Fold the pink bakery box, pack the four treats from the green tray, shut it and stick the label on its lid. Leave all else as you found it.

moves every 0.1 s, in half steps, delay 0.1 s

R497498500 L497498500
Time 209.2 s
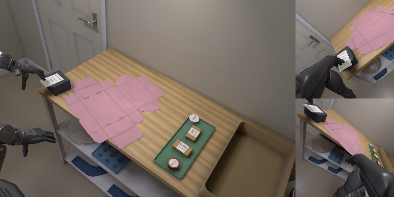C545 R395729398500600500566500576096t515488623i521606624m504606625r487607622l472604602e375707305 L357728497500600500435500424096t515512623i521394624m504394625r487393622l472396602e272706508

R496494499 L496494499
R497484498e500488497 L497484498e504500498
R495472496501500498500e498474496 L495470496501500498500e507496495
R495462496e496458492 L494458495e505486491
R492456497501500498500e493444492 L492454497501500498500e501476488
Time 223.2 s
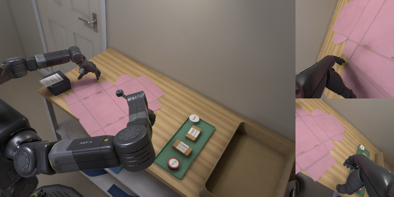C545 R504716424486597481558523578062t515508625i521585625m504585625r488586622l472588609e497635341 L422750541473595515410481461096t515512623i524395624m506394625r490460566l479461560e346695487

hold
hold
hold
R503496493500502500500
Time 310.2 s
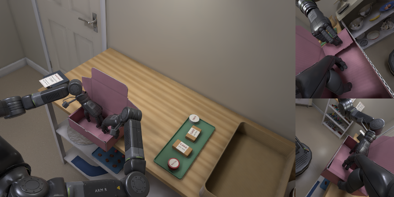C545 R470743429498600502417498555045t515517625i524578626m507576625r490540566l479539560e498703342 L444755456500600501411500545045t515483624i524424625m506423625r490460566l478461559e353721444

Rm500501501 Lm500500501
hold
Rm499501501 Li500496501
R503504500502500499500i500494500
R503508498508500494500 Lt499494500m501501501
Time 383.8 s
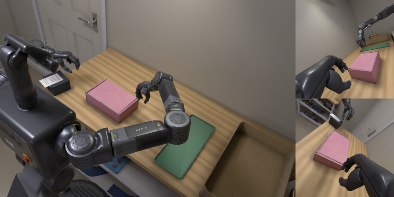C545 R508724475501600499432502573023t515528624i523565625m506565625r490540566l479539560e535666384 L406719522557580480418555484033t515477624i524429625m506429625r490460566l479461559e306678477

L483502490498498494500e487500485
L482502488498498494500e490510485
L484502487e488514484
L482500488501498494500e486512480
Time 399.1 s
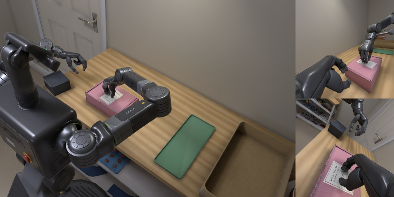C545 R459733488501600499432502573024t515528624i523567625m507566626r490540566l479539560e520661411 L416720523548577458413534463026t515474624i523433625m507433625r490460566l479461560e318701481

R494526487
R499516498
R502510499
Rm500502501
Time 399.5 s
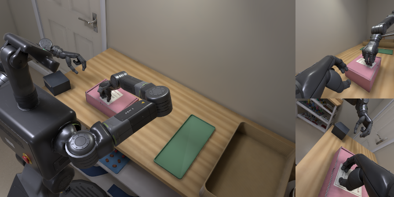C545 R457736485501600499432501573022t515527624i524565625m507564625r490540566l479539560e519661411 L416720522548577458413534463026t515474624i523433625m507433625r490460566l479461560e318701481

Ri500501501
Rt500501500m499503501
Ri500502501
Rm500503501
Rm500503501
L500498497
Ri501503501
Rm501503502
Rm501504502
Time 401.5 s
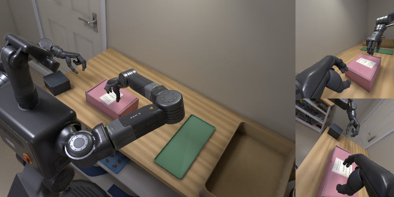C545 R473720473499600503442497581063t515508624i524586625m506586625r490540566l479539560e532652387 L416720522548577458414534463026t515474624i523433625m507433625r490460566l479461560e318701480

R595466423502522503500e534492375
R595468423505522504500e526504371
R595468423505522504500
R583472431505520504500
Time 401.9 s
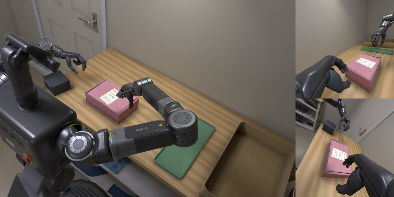C545 R492714458497600507455493589063t515508624i524586625m506586625r490540566l479539560e538652361 L416720522548577458414534463026t515474624i523433625m507433625r490460566l479461560e318701480

R553482457
R520492483
hold
hold
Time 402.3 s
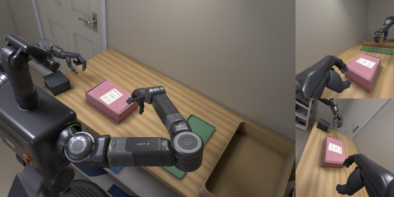C545 R501711450496600509461491592063t515508624i524585625m506586625r490540566l479539560e538654352 L416720522548577458413534463026t515474624i523433625m507433625r490460566l479461560e318701480

hold
hold
hold
hold
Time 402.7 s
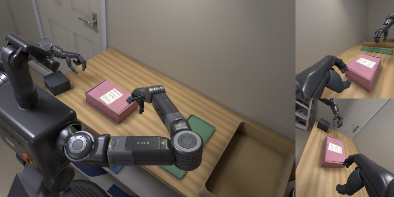C545 R501711451497600508461491592063t515508624i524585625m506586625r490540566l479539560e538654352 L416720522548577458413534463026t515474624i523433625m507433625r490460566l479461560e318701480

hold
hold
hold
hold
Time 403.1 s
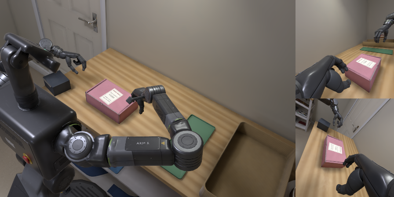C545 R501711451497600508461491592063t515508624i524585625m506586625r490540566l479539560e538654352 L416720522548577458413534463026t515474624i523433625m507433625r490460566l479461560e318701480

hold
hold
hold
hold
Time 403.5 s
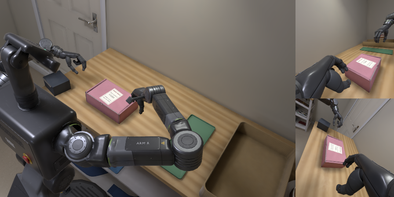C545 R501711451497600508461491592063t515508624i524585625m506586625r490540566l479539560e538654352 L416720522548577458413534463026t515474624i523433625m507433625r490460566l479461560e318701480

done
